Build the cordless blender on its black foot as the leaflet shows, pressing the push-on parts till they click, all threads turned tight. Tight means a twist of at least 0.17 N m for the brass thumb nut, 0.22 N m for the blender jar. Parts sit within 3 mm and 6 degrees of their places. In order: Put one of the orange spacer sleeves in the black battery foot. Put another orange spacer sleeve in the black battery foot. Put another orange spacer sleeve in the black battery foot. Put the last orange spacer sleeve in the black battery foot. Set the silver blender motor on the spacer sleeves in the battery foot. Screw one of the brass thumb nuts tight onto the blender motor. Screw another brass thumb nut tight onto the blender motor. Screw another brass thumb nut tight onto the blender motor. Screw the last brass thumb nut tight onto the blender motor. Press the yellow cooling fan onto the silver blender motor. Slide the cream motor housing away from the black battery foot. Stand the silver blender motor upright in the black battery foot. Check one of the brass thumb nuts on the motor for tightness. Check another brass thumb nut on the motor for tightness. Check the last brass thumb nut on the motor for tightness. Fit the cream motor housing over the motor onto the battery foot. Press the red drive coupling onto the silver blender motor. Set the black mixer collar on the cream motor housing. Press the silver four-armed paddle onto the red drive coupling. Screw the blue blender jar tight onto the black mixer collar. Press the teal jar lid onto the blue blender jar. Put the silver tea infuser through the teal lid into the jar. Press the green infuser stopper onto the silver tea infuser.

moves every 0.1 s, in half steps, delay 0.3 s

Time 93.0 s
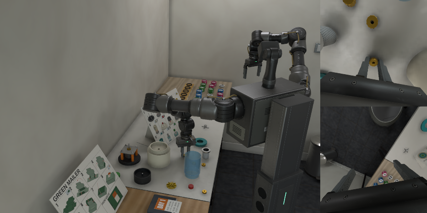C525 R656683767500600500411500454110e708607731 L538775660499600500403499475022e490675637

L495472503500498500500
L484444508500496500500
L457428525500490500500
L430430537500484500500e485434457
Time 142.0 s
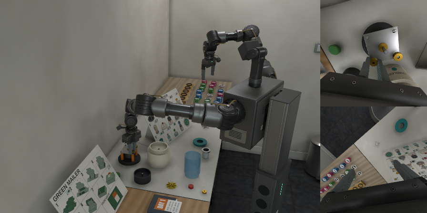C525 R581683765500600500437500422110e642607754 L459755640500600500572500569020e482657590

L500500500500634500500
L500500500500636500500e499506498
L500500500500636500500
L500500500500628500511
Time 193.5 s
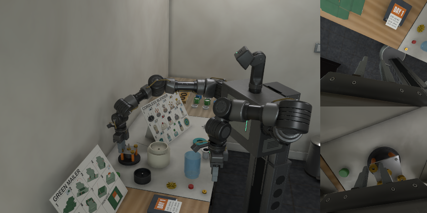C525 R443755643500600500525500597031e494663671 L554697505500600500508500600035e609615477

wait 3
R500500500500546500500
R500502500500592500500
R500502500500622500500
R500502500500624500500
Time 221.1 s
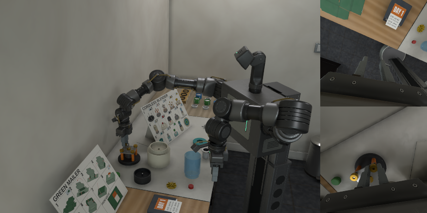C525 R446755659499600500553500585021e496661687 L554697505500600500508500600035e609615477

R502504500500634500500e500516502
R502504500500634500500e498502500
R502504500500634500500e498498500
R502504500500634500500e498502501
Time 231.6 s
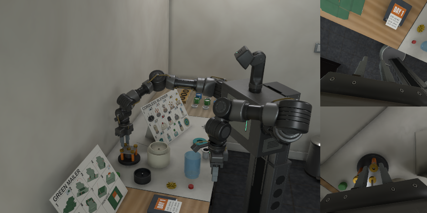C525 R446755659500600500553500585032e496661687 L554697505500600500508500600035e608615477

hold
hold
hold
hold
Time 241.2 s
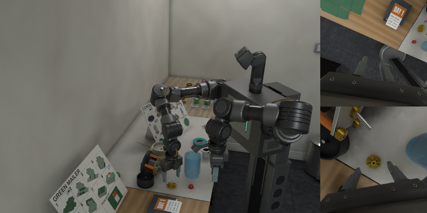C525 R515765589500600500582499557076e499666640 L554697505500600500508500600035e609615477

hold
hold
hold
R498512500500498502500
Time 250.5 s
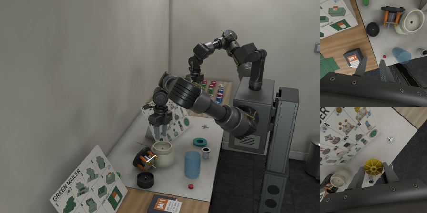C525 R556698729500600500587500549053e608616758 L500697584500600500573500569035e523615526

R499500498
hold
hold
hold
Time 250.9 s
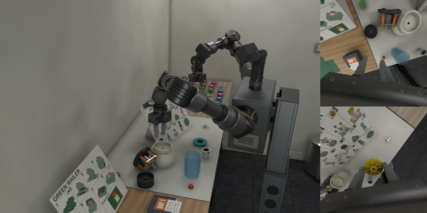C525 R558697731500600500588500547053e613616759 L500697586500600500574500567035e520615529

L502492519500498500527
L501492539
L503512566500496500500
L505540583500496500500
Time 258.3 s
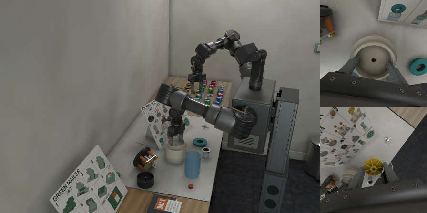C525 R558697730500600500588500547053e612616758 L523752658500600500565500576080e509651607

hold
hold
hold
L500484498
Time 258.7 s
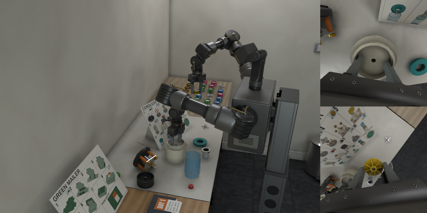C525 R558697730500600500588500547053e612616758 L523752658500600500565500576060e509651608

L500468498
L499452498
L497448493502502499500
L492448480514514493500
L484454463529526489537
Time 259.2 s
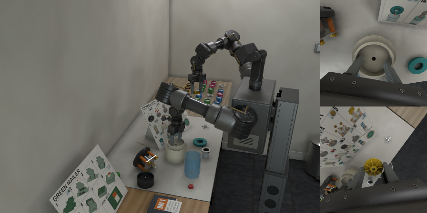C525 R558697730500600500588500547053e612616758 L523749658500600500565500576060e509649607

L478464447547538484500e445498326
L474474438561544486500
L471482433574542491500
L470486435585536498500
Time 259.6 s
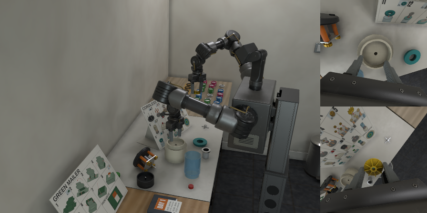C525 R558698731500600500588500547053e612616758 L522739654505599512572488568060e505643595

L467490439588522509500
L463492440586506520500
L457498440577486531500
L453504439563470536500e583606349
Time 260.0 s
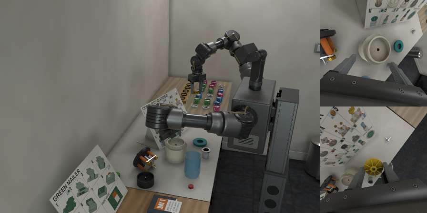C525 R558697730500600500588500547053e612616759 L516736642518582554585460533097e498653552

L448518442546454540500e575592392
L447528448530444540500
L451540457510436535500
L453548462493432529500
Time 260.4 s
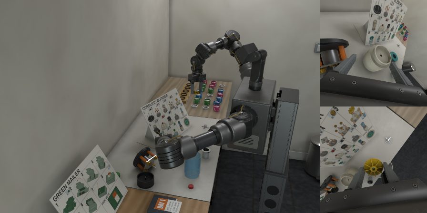C525 R558697730500600500588500547053e612616758 L508735630496550587591465523097e510676514

L462556468481436520500
L470558472472444512500
L478560480470454505500e503602564
L487556487473464500500e505592565
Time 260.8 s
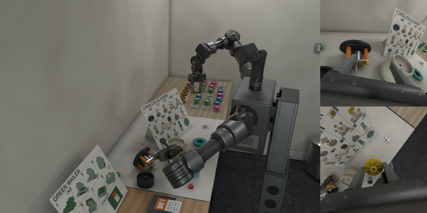C525 R558697730500600500588500547053e612616758 L498742622452540578580484558097e519692506

L493550494484478498500
L496540499492490498500
L498526501
L500516502
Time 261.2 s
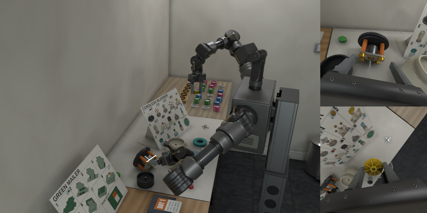C525 R558697730500600500588500547053e612616758 L494753617432550554561499579097e519709516

hold
hold
hold
hold
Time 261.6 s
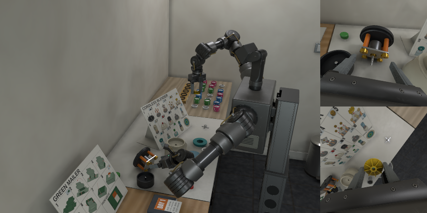C525 R558697730500600500588500547053e612616758 L494757617431551551560500580097e521715519

hold
L488508507502502500500
L478518513
L467528519502502500500
L467530525
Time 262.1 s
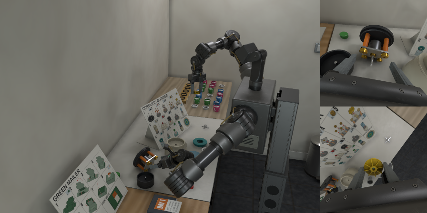C525 R558697730500600500588500547053e612616758 L494757618431551551560500580097e521715519

L465528525
L469524526
L475520521
L480516516
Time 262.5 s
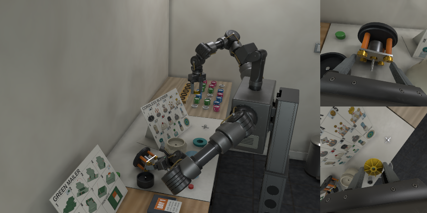C525 R558697730500600500588500547053e612616758 L488763622431550553561500580097e518713521

L487512511
L490506508
hold
hold
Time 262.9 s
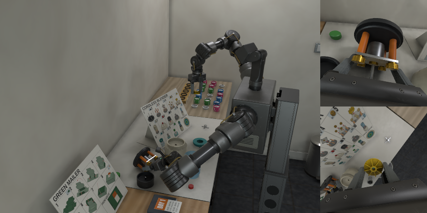C525 R558697730500600500588500547053e612616758 L483766625431550553561499580097e516713525

hold
L500500500500500500460
L500500500500500500460
L500500500500500500460
L500500500500500500460
L500500500500500500490
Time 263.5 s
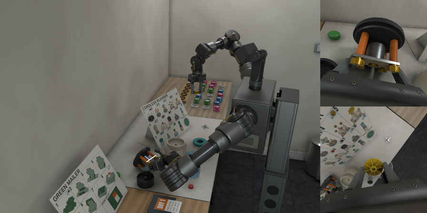C525 R558697730500600500588500547053e612616758 L482767626431550553561499580097e515713526

L500500500500500500490
L500500500500500500490
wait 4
L502494500
L502486500
L501476502e490482500
L501464504
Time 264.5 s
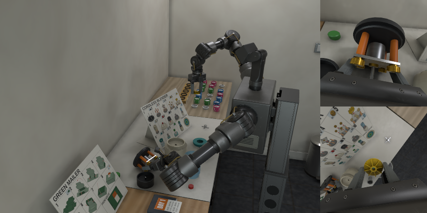C525 R558697730500600500588500547053e612616758 L482767626431550553561499580084e515713526

L500452508
L502446509
L501458506
hold
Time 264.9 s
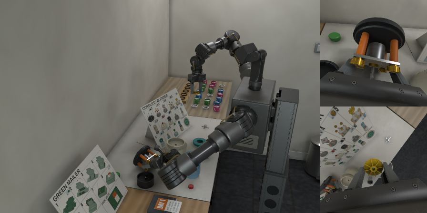C525 R558698730500600500588500547053e612616758 L482764626432552552560500580084e514710526

hold
L498492500501500504500
L500492500
L502494500503500505500
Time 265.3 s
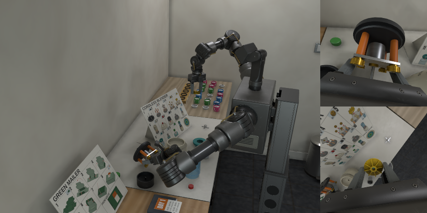C525 R558697730500600500588500547053e612616758 L482758627432552552561500580084e512707526

hold
L500494500
hold
L499486504499506504500
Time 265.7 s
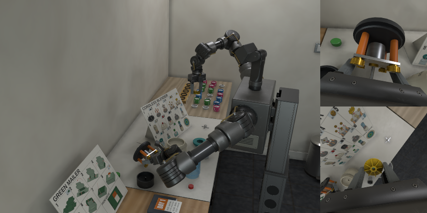C525 R558697730500600500588500547053e612616758 L482758627431551552561500580084e513707526

L498474508492514508500
L497464512485522513500
L494462515478528515500
L492464517474532516500
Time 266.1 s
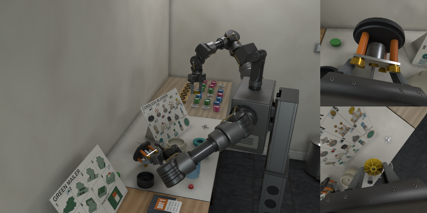C525 R558698730500600500588500547053e612616758 L482758628432551553562501578084e513707526

L490466516471536518500
L490470516467538519500
L488474516464542520500
L486476515461544524500
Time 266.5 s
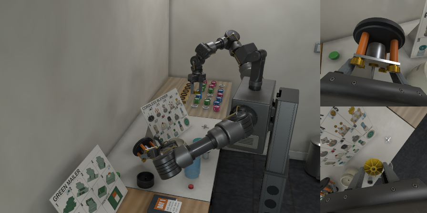C525 R558698730500600500588500547053e612616758 L481752631439555557575519563084e508697526

L486480515459546525500
L488482516455548524500e476430548
L484486515453546526500e474428556
Re498500500 L483488512451546525500e478438565
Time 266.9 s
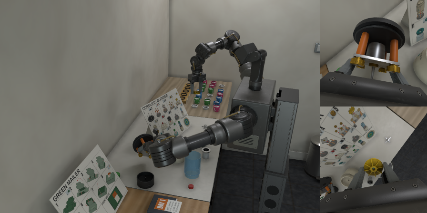C525 R558698730500600500588500547053e612616758 L478749634448563558585542531084e503685530

L483490512448546527500
L483488510446544526500
L482490508446542526500
L480492508447538524500
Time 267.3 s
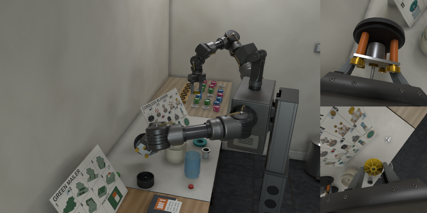C525 R558698731500600500588500547053e612616758 L475748636454574549580558486084e499673541

L478492507447536524500
L478492505445532524500
L476492505445528524500
L476492505447524524500
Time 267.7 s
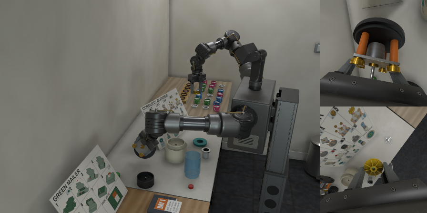C525 R558698730500600500588500547053e612616758 L471748638453582532560557444084e496663558

L476492505449520523500
L477494503454516522500
L477494503456512520500
L477498503460510519500
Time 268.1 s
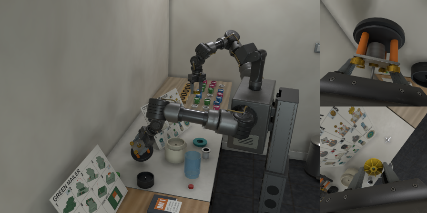C525 R558698731500600500588500547053e612616758 L465747639443582508537534414084e499656583

L479500503463506518500
L481502504467504517500
L483504504474502514500
L485510505481502510500
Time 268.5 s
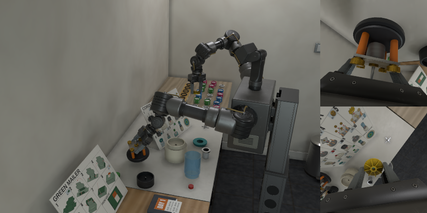C525 R558698730500600500588500547053e612616758 L461748640434575492528515405084e503657597

L487520503
L491528502
L496528501
L502522500
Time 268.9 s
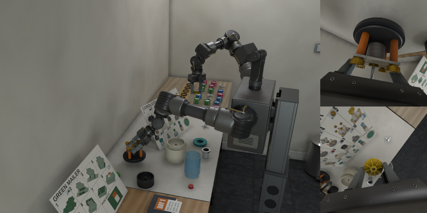C525 R558698731500600500588500547053e612616758 L457750641428567481526501403084e508662609

L504512501
L504504499
hold
L502494499498500500500
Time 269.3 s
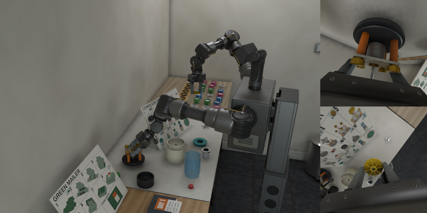C525 R558698730500600500588500547053e612616758 L456756641428567481526501403084e508667610

hold
hold
hold
hold
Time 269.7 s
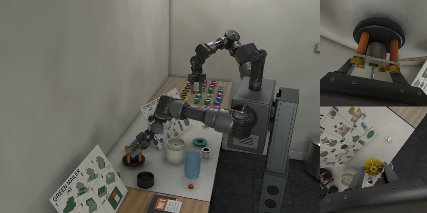C525 R558698730500600500588500547053e612616758 L456757641428567481526500403084e508668611

hold
L504492499
hold
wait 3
L502498500500500502500
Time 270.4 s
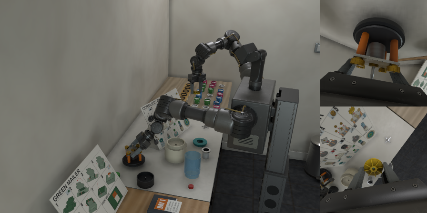C525 R558698730500600500588500547053e612616758 L456756641428567481526500403084e509668611

L502502500499500504500
L504506501499500504500
L504506501499500504500
L504506501
L502508499
L502506499
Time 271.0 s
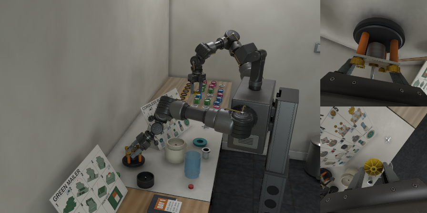C525 R558698730500600500588500547053e612616758 L456758641427566480526500403084e509670612

hold
L502494500
hold
hold
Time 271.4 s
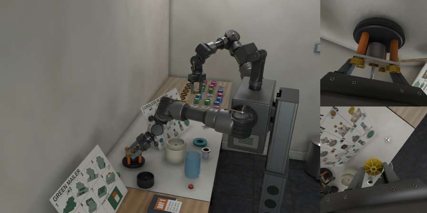C525 R558697730500600500588500547053e612616758 L456759641427565480526500403084e509671612

hold
hold
hold
hold
